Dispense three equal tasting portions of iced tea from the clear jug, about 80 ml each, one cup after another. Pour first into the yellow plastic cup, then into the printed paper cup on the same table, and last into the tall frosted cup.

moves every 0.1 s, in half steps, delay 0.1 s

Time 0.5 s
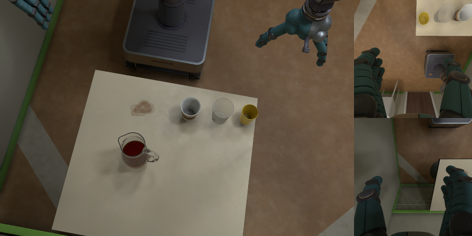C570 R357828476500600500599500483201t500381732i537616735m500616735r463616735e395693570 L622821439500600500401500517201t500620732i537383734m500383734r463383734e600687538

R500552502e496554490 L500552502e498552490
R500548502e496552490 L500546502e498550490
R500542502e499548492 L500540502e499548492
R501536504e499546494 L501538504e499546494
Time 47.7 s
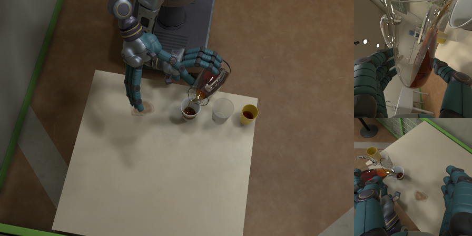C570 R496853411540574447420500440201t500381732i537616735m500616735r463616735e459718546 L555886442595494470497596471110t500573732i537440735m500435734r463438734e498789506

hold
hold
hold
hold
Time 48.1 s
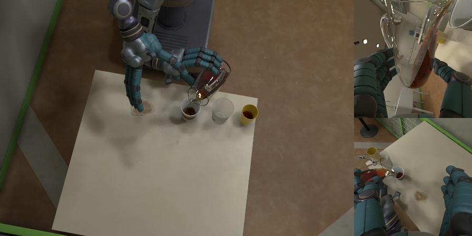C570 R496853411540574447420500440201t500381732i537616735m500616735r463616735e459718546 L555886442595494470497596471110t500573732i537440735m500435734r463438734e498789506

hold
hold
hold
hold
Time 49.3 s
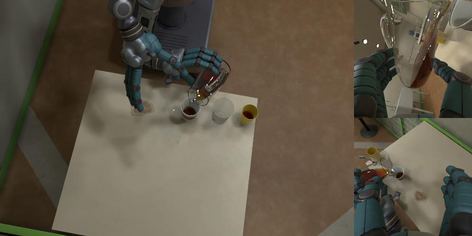C570 R496853411540574447420500440201t500381732i537616735m500616735r463616735e459718546 L555886442595494470497596471110t500573732i537440735m500435734r463438734e498788506

hold
hold
hold
hold
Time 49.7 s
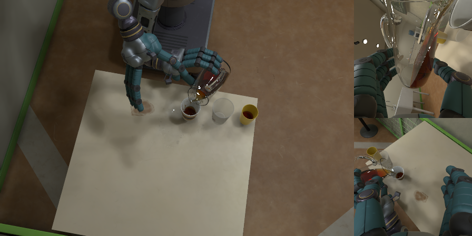C570 R496853411540574447420500440201t500381732i537616735m500616735r463616735e459718546 L555886442595494470497596471110t500573732i537440735m500435734r463438734e498788506

hold
hold
hold
hold
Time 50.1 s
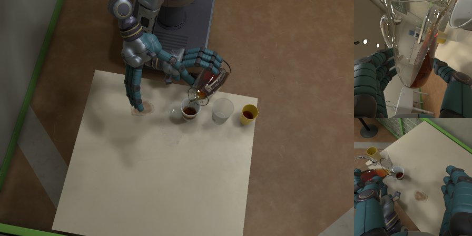C570 R496853411540574447420500440201t500381732i537616735m500616735r463616735e459718546 L555886442595494470497596471110t500573732i537440735m500435734r463438734e498788506

hold
hold
hold
hold
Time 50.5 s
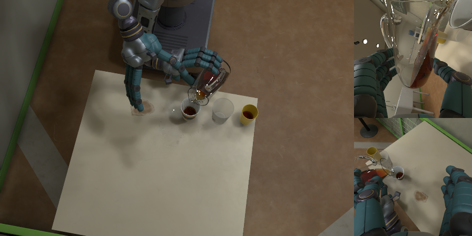C570 R496853411540574447420500440201t500381732i537616735m500616735r463616735e459718546 L555886442595494470497596471110t500573732i537440735m500435734r463438734e498788506

hold
hold
hold
hold
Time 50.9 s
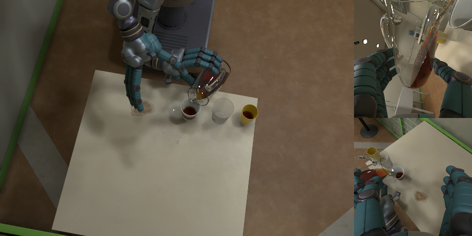C570 R496853411540574447420500440201t500381732i537616735m500616735r463616735e459718546 L555886442595494470497596471110t500573732i537440735m500435734r463438734e498788506

hold
hold
hold
hold
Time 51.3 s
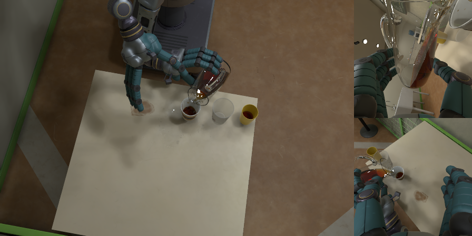C570 R496853411540574447420500440201t500381732i537616735m500616735r463616735e459718546 L555886442595494470497596471110t500573732i537440735m500435734r463438734e498788506

hold
hold
hold
hold
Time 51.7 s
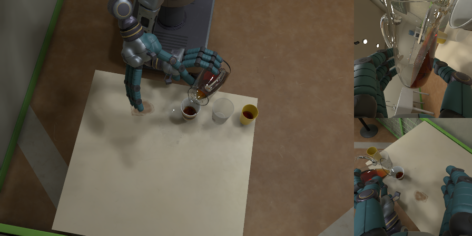C570 R496853411540574447420500440201t500381732i537616735m500616735r463616735e459718546 L555886442595494470497596471110t500573732i537440735m500435734r463438734e498788506

L500494502
L500502502491500506500
L503512504485500509500
L503516504484502511500
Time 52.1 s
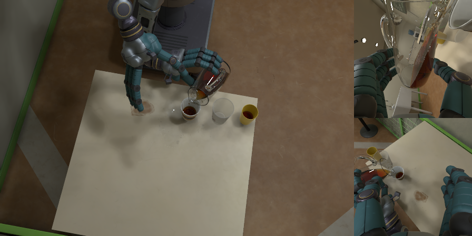C570 R496853411540574447420500440201t500381732i537616735m500616735r463616735e459718546 L555887442595495470495595468110t500573732i537440735m500435734r463438734e498789506

L500514502485502509500
L498504502491500506500
L500498502
hold
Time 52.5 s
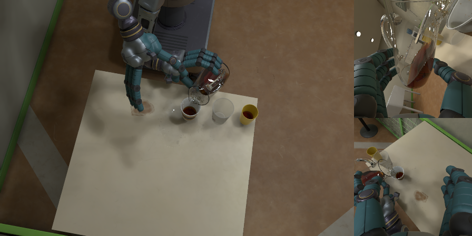C570 R496853411540574447420500440201t500381732i537616735m500616735r463616735e459718546 L555891442595497470490592461110t500573732i537440735m500435734r463438734e498791506

hold
hold
hold
hold
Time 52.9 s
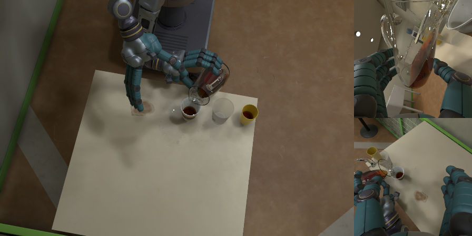C570 R496853411540574447420500440201t500381732i537616735m500616735r463616735e459718546 L555891442595498470490592461110t500573732i537440735m500435734r463438734e498791506

hold
hold
hold
hold
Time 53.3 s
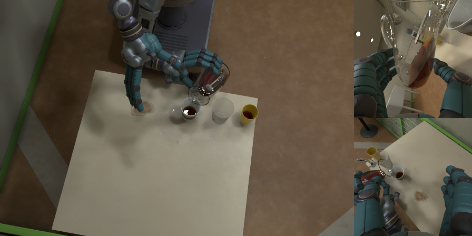C570 R496853411540574447420500440201t500381732i537616735m500616735r463616735e459718546 L555891442595498470490592461110t500573732i537440735m500435734r463438734e498791506

hold
hold
hold
hold
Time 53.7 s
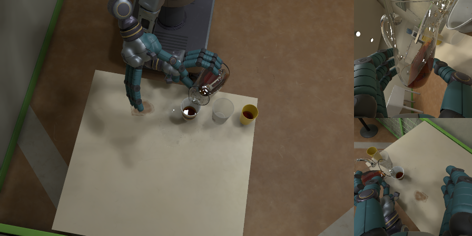C570 R496853411540574447420500440201t500381732i537616735m500616735r463616735e459718546 L555891442595498470490592461110t500573732i537440735m500435734r463438734e498791506

hold
hold
hold
hold
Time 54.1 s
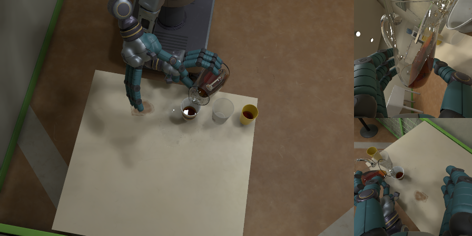C570 R496853411540574447420500440201t500381732i537616735m500616735r463616735e459718546 L555891442595498470490592461110t500573732i537440735m500435734r463438734e498791506

hold
hold
hold
hold
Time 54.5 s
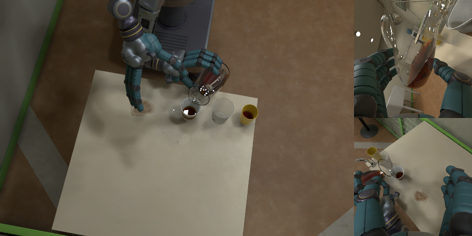C570 R496853411540574447420500440201t500381732i537616735m500616735r463616735e459718546 L555891442595498470490592461110t500573732i537440735m500435734r463438734e498791506

hold
hold
hold
hold
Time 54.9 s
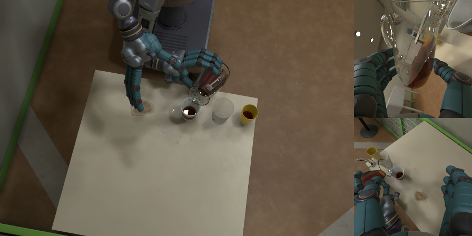C570 R496853411540574447420500440201t500381732i537616735m500616735r463616735e459718546 L555891442595498470490592461110t500573732i537440735m500435734r463438734e498791506

hold
hold
hold
hold
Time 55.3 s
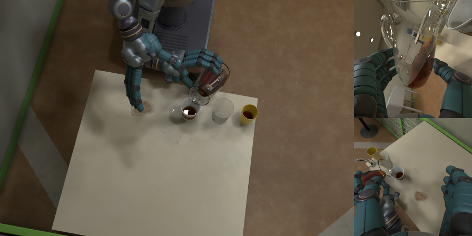C570 R496853411540574447420500440201t500381732i537616735m500616735r463616735e459718546 L555891442595498470490592461110t500573732i537440735m500435734r463438734e498791506

hold
hold
hold
hold
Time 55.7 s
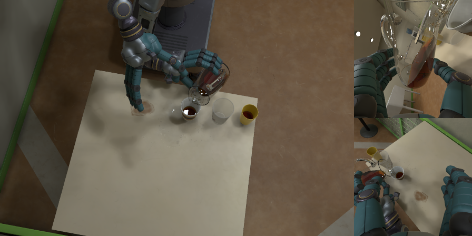C570 R496853411540574447420500440201t500381732i537616735m500616735r463616735e459718546 L555891442595498470490592461110t500573732i537440735m500435734r463438734e498791506

hold
hold
hold
L499492506
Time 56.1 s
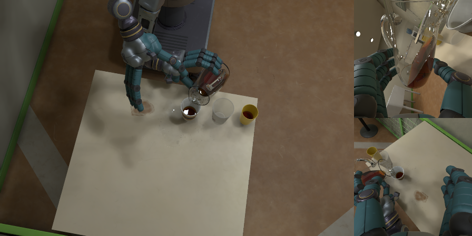C570 R496853411540574447420500440201t500381732i537616735m500616735r463616735e459718546 L555891442595498470490592461110t500573732i537440735m500435734r463438734e498791506

L500490512
R503496504 L500488522
R505494503 L501484530
R511494504500502500500 L507482541498502500500
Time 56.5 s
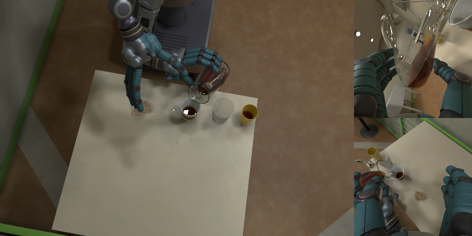C570 R496853411540574447420500440201t500381732i537616735m500616735r463616735e459718546 L555890444595498469490592461110t500573732i537440735m500435734r463438734e498789506

R519492503500504500500 L516478548
R535490504500504500500 L533476551498502500500
R549486502498506500500e543502501 L549472546
R565482503498506502500e555500503 L567472533498502500500
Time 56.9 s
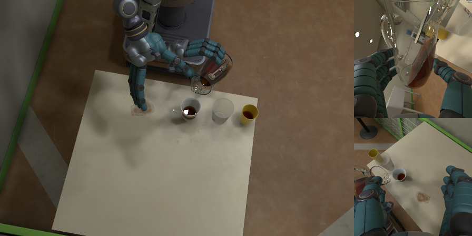C570 R503851411539574445418501442201t500381732i537616735m500616735r463616735e464717547 L561887455594498466488592461110t500573732i537440735m500435734r463438734e499781508

R576480503500506502500e560500504 L578474519496502501500
R578478503500506500500e560502504 L584476502496502501500
R573482502500504500500 L581480488498500500500
R569484502498504500500 L576484473498500500500
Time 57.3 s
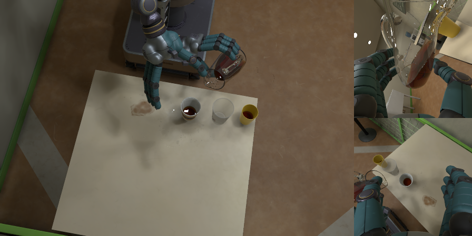C570 R518848411537575444416501446201t500381732i537616735m500616735r463616735e476716549 L577884455593498462486591461110t500573732i537440735m500435734r463438734e505775506

R563482501498504500500 L571488462498502500500
R551484503498504500500 L561492451498502500500
R539486503500504500500 L550494447498502500500
R527490503500504500500 L534496448
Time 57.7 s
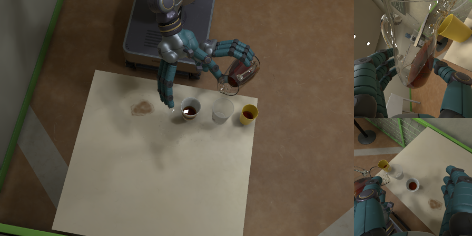C570 R530846411534575443414500448201t500381732i537616735m500616735r463616735e486716552 L590883445592498461486591461110t500573732i537440735m500435734r463438734e512776502

R517492503 L522496454498504502500
R509494503498502500500 L512496461
R501494504 L507496468
L500496478498502500500
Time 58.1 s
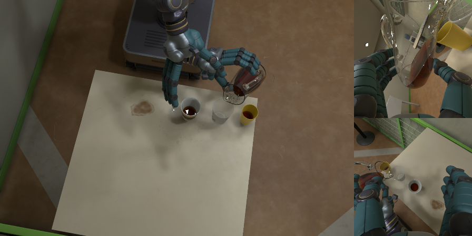C570 R533846410533575442413499450201t500381732i537616735m500616735r463616735e490716553 L594885437592498460485591461110t500573732i537440735m500435734r463438734e516778500

L500494486
hold
hold
hold
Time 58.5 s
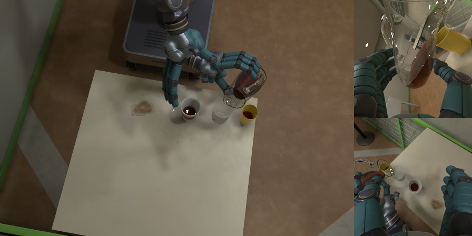C570 R533845410533574442413500450201t500381732i537616735m500616735r463616735e489716553 L595885435592498460485591461110t500573732i537440735m500435734r463438734e516779500

hold
R498496502
L496490501
R496496503
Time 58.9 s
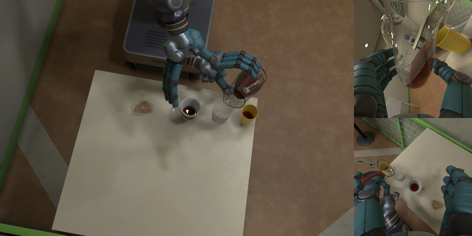C570 R533846410533574442413500450201t500381732i537616735m500616735r463616735e489716553 L594885435591498460484591461110t500573732i537440735m500435734r463438734e516778500

R497494505 L496490503
hold
hold
L498490502
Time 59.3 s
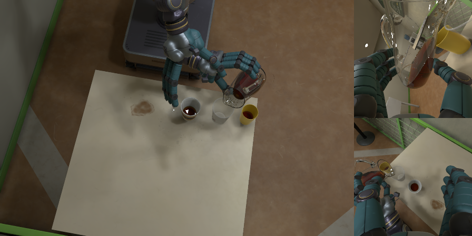C570 R532845411533574442413500450201t500381732i537616735m500616735r463616735e489716553 L594885435591498460484591461110t500573732i537440735m500435734r463438734e516778500

hold
hold
hold
hold
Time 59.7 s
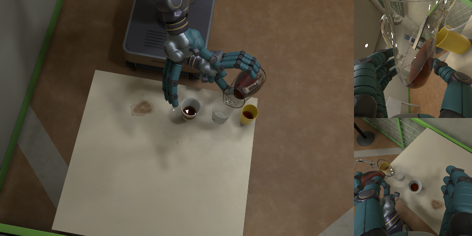C570 R532845411533574442413500450201t500381732i537616735m500616735r463616735e489716553 L594885435591498460484591461110t500573732i537440735m500435734r463438734e516778500

hold
hold
hold
hold
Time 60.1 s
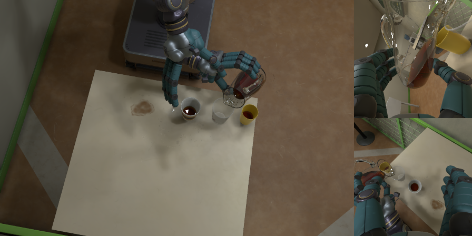C570 R532845411533574442413500450201t500381732i537616735m500616735r463616735e489716553 L594885435591498460484591461110t500573732i537440735m500435734r463438734e516778500

hold
hold
hold
hold
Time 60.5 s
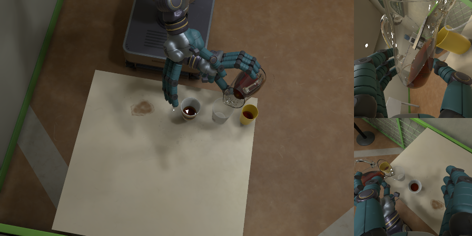C570 R532845411533574442413500450201t500381732i537616735m500616735r463616735e489716553 L594885435591498460484591461110t500573732i537440735m500435734r463438734e516778500

hold
hold
L498492502e486510502
Le466510512
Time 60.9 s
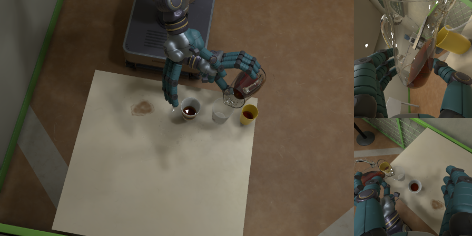C570 R532845411533574442413500450201t500381732i537617735m500616735r463616735e489716553 L594885435592498460485591461110t500573732i537440735m500435734r463438734e515779500

Le450512519
Le447514521
Le445516524
Le446516526
